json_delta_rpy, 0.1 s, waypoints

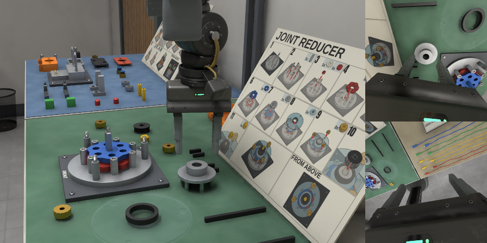R 517 -351 370, 0 0 -100, 0 -100 0, 110. L 620 80 80, 0 0 -100, -100 9 0, 56. Base. Camera 481 -652 398, 14 93 -34, 99 -15 1

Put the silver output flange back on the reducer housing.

{"right": {"position": {"x": -0.4, "y": 0.4, "z": 0.3}}, "left": {"position": {"x": -0.4, "y": -0.2, "z": -10.6}, "rotation": {"roll": 0.0, "pitch": -0.4, "yaw": 0.2}}, "base": {"forward": -0.1, "left": 0.0, "turn_left": 0.0}}
